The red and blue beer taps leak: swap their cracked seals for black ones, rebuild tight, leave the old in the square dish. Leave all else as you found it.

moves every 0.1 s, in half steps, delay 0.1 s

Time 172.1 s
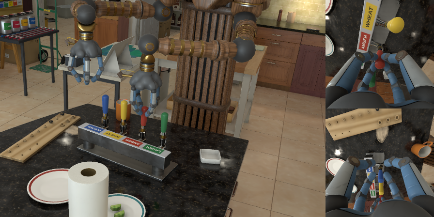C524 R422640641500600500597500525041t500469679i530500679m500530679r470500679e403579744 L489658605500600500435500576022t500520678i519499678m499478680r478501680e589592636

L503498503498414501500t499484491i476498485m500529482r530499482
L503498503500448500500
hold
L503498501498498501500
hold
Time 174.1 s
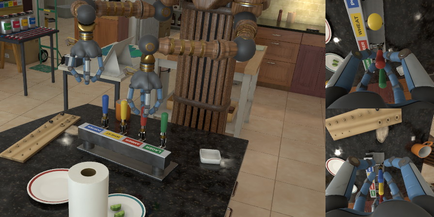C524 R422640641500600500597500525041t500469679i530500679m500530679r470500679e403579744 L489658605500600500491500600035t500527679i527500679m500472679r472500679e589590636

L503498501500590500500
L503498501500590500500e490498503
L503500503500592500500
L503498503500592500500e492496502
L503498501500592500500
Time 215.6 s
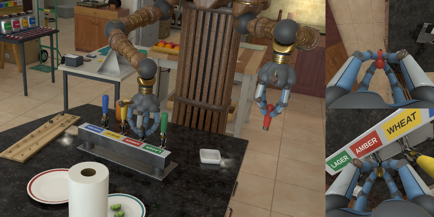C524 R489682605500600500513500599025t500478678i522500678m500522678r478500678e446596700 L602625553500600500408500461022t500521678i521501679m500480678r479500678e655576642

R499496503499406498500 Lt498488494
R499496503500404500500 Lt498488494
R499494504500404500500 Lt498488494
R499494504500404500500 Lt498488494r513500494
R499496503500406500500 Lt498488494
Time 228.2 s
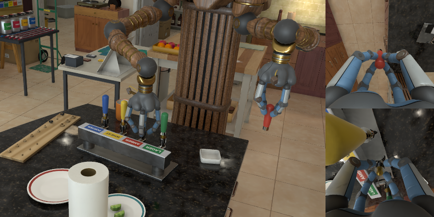C524 R489681605500600500599500485037t500472679i529500679m500528678r472499679e445597700 L602625553500600500408500461022t500521678i521501679m500480678r479500678e655576642

R499500504500594500500 Lt498488493
R499498503499578498500 Lt498488493
R499498503499540498500 Lt498488494
R499498504500512500500 Lt498488494
Lt498488494
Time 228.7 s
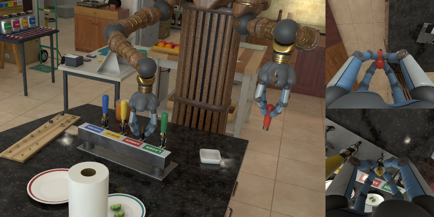C524 R489681605500600500571500429037t500472679i529500679m500528678r472499679e445599701 L602625553500600500408500461022t500521678i521501679m500480678r479500678e655576642

Lt498488493
R499496503500496500500t500504500i495500500m500497500r504501500 Lt498488493
R499498503500494500500m500496500 Lt498488493
R499498504500492500500t500504500i494500499r504500500 Lt498488494
R499498504500490500500t500504500i494500499m500496500r505500500 Lt498488494
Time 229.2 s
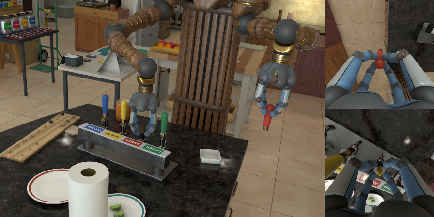C524 R489681605500600500572500431031t500475679i525500679m500526679r475500679e445599701 L602625553500600500408500461022t500521678i521501679m500480678r479500678e655576642

R499498504500482500500t500504500i495500500m500496500r500499500 Lt498488494
R499498504500466500500t500501500i499500500m501500500r501500500 Lt498488493
R499498503500446500500t500504497i494500496m501494496r507500496 Lt498488493i484499491
R499498503500424500500t500508495i487499492m501488493r515501492 Lt498488493
R499498503500412500500t500512493i482499490m501483491r519501490 Lt498488494
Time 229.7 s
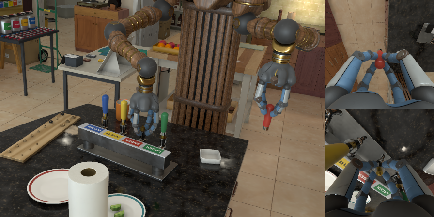C524 R489681605500600500592500460027t500477679i523500679m499524678r476500679e445598701 L602625553500600500408500461022t500521678i521501679m500480678r479500678e655576642

R499496503499408498500t500511494i483499491 Lt498488494
R499496504499406498500 Lt498488494
R499496504498406501500r516501492 Lt498488494
R499496504498406501500 Lt498488494
R499496504500406500500 Lt498488494
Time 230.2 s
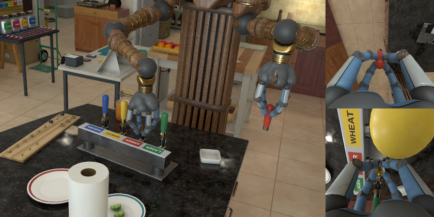C524 R489681605500600500589500546025t500478678i522500678m500523678r477500678e445597701 L602625553500600500408500461022t500521678i521501678m500480678r479500678e655576642

R499496504500406500500 Lt498488494
R499496504500406500500 Lt498488494
R499494504500406500500 Lt498488494
R499494504500406500500 Lt498488493
R499496504500406500500 Lt498488493
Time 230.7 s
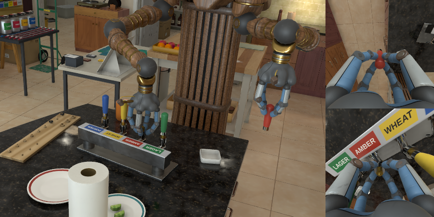C524 R489681605500600500519500598025t500478678i522500678m500523678r477500678e445595700 L602625553500600500408500461022t500521678i521501679m500480678r479500678e655576642

R499496504500406500500 Lt498488494
R499496504500406500500 Lt498488494
R499496504500406500500 Lt498488494
R499496504499406498500e509506495 Lt498488494
R499496504499406498500 Lt498488494
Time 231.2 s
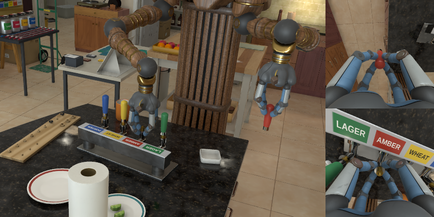C524 R489681605500600500434500575025t500478678i522500678m500523678r477500678e445594700 L602625553500600500408500461022t500521678i521501678m500480678r479500678e655576642

R499496504500406500500 Lt498488494
R499496504500406500500 Lt498488493
R499496504500406500500 Lt498488493
R499496504500406500500 Lt498488493
R499496504500406500500 Lt498488494
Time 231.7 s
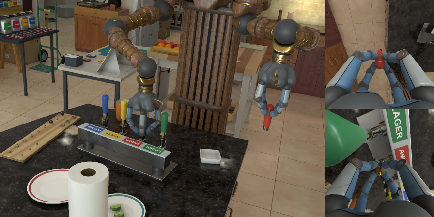C524 R489681605500600500400500495025t500478678i522500678m500523678r477500678e445594700 L602625553500600500408500461022t500521678i521501678m500480678r479500678e655576642

R499496504500406500500 Lt498488494
R497494505500406500500 Lt498488494
R497496505500406500500 Lt498488494
R499496504500406500500 Lt498488494
R499494504500406500500 Lt498488494
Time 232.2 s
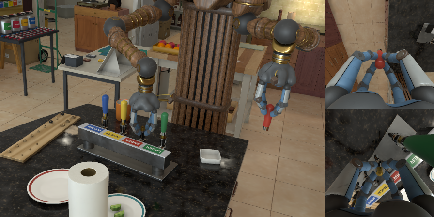C524 R489681605500600500442500418025t500478678i522500678m500523678r477500678e445593700 L602625553500600500408500461022t500521678i521501678m500480678r479500678e655576642

R499496504500406500500e514508491 Lt498488494
R499496504501408502500i483498491m500485493 Lt498488493
R499496504501426502500 Lt498488493
R499496504500462500500 Lt498488494
Lt498488494
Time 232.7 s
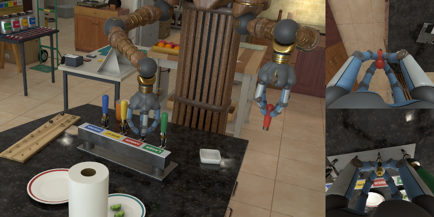C524 R489681605500600500517500401025t500478678i522500678m500523678r477500678e445593700 L602625553500600500408500461022t500521678i521501678m500480678r479500678e655576642

Lt498488494
R499496504500500500500 Lt498488494i485499492
Lt498488494
Lt498488494
Lt498488493m501520488
Lt498488493
R499494504 Lt498488493
Lt498488494
Lt498488494
Lt498488494
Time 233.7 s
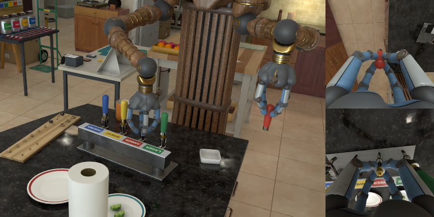C524 R489681605500600500518500402025t500478678i522500678m500523678r477500678e445593700 L602625553500600500408500461022t500521678i521501679m500480678r479500678e655576642

Lt498488494
Rt500508496i486499493m500488494r513500493 Lt498488494
R499494504500504500500t500503499i495499498m500495498r505500498 Lt498488493
R499494504500506500500t500499500i501500500m500501500r499500500 Lt498488493
R499494504500508500500t500499500i501500500m500501500r499500500 Lt498488493
R499496504500514500500t500498499i502500499m500502499r498500499 Lt498488494
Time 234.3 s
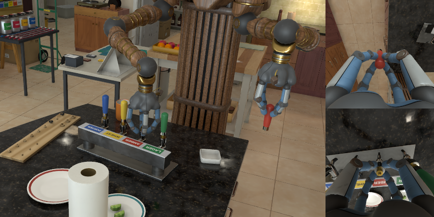C524 R489681605500600500515500401029t500476679i524500679m500524679r475500679e445593700 L602625553500600500408500461022t500521678i521501679m500480678r479500678e655576642

R499496504500528500500t500498499i502500499m500502499r498500499 Lt498488494
R499498504500546500500t500497500i503500500m499502500r498500500 Lt498488494
R499498503500568500500t500498500i502500500m499502500 Lt498488494m500520489
R499500503500584500500i502500500 Lt498488494
R499498504500592500500t500499500i502500500m500501500r499500500 Lt498488493
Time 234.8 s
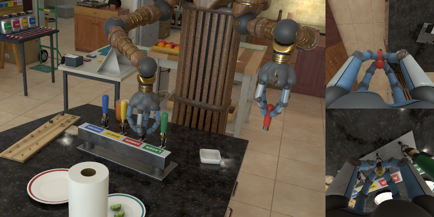C524 R489680605500600500471500404035t500473678i526500678m500527678r473501679e445593700 L602625553500600500408500461022t500522678i521501679m500480678r479500678e655576642

R499498504498594501500t500499501r499499500e508512498 Lt498488493
R497498503498594501500t500499501m501501501 Lt498488493
R499498504500594500500t500499501i501500501 Lt498488494
R499498504500594500500r499500500 Lt498488494i485498492
R499498504498592501500 Lt498488494
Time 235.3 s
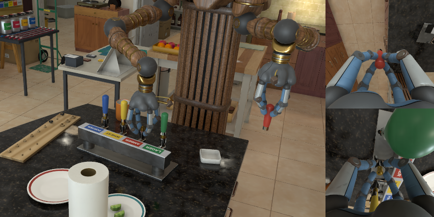C524 R489680605500600500407500463037t500472679i529500679m500529679r472500679e445594700 L602625553500600500408500461022t500522678i521501679m500480678r479500678e655576642

R499498503498592501500 Lt498488494
R499498503499594498500 Lt498488494
R499498504499594498500 Lt498488494
R499498504500594500500 Lt498488493
R499498504500594500500 Lt498488493
